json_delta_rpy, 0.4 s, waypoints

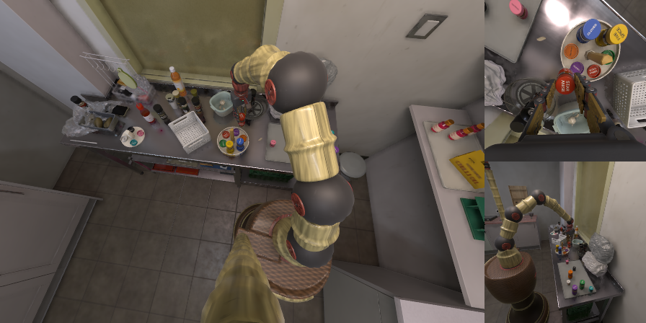R 573 370 166, 0 -1 -100, -69 73 -1, 40. Base. Camera 33 212 923, 34 10 -93, 27 -96 0

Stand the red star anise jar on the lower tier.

{"arm": {"position": {"x": -52.1, "y": 71.3, "z": -22.4}, "rotation": {"roll": 0.4, "pitch": 0.1, "yaw": 0.0}, "grip": 0.26}}
